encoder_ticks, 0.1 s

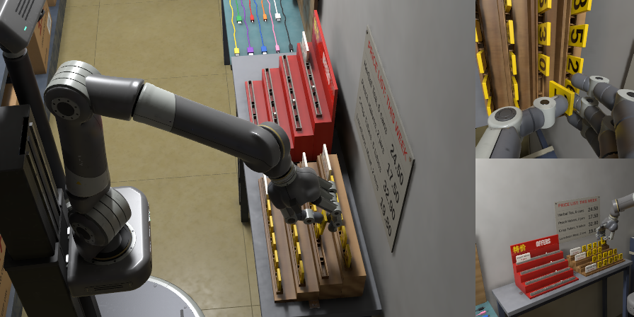R joints 37 -4 18 112 -4 56 -37, 559 -126 173, 43 -1 -90, 90 -4 43, 0, tips 0 5 166, 30 30 178, 0 27 181, -30 30 178. Torso joints 550. Camera 291 -1091 1448, 7 68 -73, 99 -12 -2
2471,2000,2256,3319,2008,2689,1626,0,0,5,166,30,30,178,0,27,181,-30,30,178,550

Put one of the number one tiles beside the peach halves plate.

2525,1971,2359,3304,1996,2717,1676,0,0,6,165,30,30,178,0,23,180,-30,31,178,551
